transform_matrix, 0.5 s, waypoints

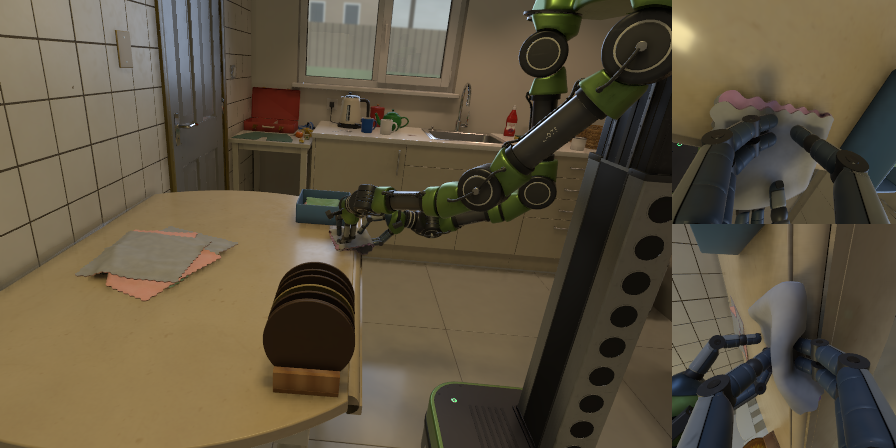R 519 -274 801, 86 13 -49, -48 -7 -87, 19, tips 0 -18 146, 12 18 147, -12 18 147. L 596 -245 805, 19 -36 -91, 43 -81 40, 13, tips 0 15 145, 12 -15 146, -12 -15 147. Base. Camera 566 1030 1342, 4 -93 -36, -100 -6 6
right matrix: 0.142 -0.484 0.863 0.519 -0.990 -0.066 0.126 -0.274 -0.004 -0.872 -0.489 0.801; gripper: 0.019; thumb: 0.000 -0.018 0.146; index: 0.012 0.018 0.147; middle: -0.012 0.018 0.147
left matrix: 0.882 0.432 0.190 0.596 0.472 -0.806 -0.357 -0.245 -0.001 0.405 -0.914 0.805; gripper: 0.013; thumb: 0.000 0.015 0.145; index: 0.012 -0.015 0.146; middle: -0.012 -0.015 0.147
base: 0.000 0.000 0.000

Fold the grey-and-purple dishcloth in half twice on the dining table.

right matrix: 0.142 -0.486 0.862 0.518 -0.990 -0.066 0.126 -0.274 -0.004 -0.872 -0.490 0.800; gripper: 0.000; thumb: 0.000 -0.009 0.146; index: 0.012 0.009 0.147; middle: -0.012 0.009 0.147
left matrix: 0.882 0.432 0.190 0.596 0.472 -0.806 -0.358 -0.245 -0.001 0.405 -0.914 0.805; gripper: 0.016; thumb: 0.000 0.016 0.145; index: 0.012 -0.016 0.147; middle: -0.012 -0.016 0.147
